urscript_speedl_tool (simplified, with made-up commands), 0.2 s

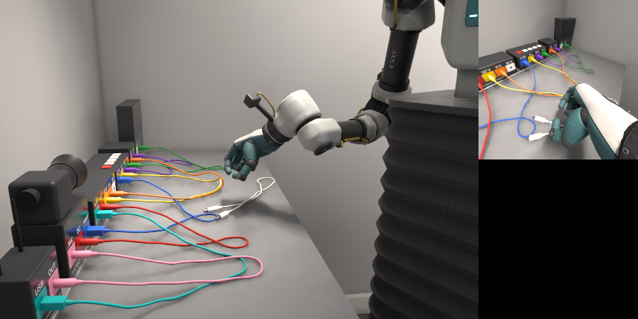R -20 278 849, -45 87 -22, -43 0 90, 12, tips 18 28 106, 17 66 107, 6 43 74, -10 40 66, -21 39 60. Base. Camera 1132, 0 26 96, 100 0 0

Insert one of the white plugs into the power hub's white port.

speedl(in_tool([-0.022, -0.004, 0.087, 0.00, 0.00, 0.00]), a=5)
rq_move(224)
set_thumb([0.000, 0.000, 0.000])
set_index([0.000, 0.000, 0.000])
set_middle([0.000, 0.000, 0.000])
set_ring([0.000, 0.000, 0.000])
set_little([0.000, 0.000, 0.000])
set_base([0.000, 0.000, 0.00])
